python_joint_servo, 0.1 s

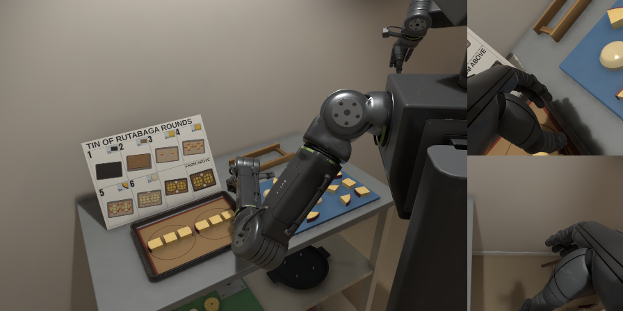R joints 123 12 -110 88 86 -69 77, 568 21 429, 0 0 -100, 100 0 0, 81, tips 13 -10 103, 18 89 104, 3 90 105, -11 90 102, -24 88 86. L joints -36 27 32 117 26 -58 20, 307 482 70, -1 0 -100, -87 -49 0, 41, tips 13 -13 104, 20 -66 105, 6 -66 105, -8 -34 52, -18 -33 47. Torso joints 863. Base. Camera -582 280 781, 83 21 -51, 21 -98 -6
right.servo_j([2.139, 0.217, -1.923, 1.533, 1.505, -1.201, 1.341])
right.gripper.move(0.081)
right.move_thumb(0.013, -0.010, 0.103)
right.move_index(0.018, 0.089, 0.104)
right.move_middle(0.003, 0.090, 0.105)
right.move_ring(-0.011, 0.090, 0.102)
right.move_little(-0.024, 0.088, 0.086)
left.servo_j([-0.627, 0.474, 0.557, 2.044, 0.459, -1.019, 0.356])
left.gripper.move(0.041)
left.move_thumb(0.013, -0.013, 0.104)
left.move_index(0.020, -0.066, 0.105)
left.move_middle(0.006, -0.066, 0.105)
left.move_ring(-0.008, -0.034, 0.052)
left.move_little(-0.018, -0.033, 0.047)
torso.move(0.863)
base.move(0.000, 0.000, 0.000)

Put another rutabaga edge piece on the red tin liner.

left.servo_j([-0.603, 0.562, 0.468, 2.055, 0.547, -0.997, 0.256])
left.move_thumb(0.012, -0.013, 0.104)
left.move_middle(0.006, -0.067, 0.105)
left.move_ring(-0.008, -0.034, 0.053)
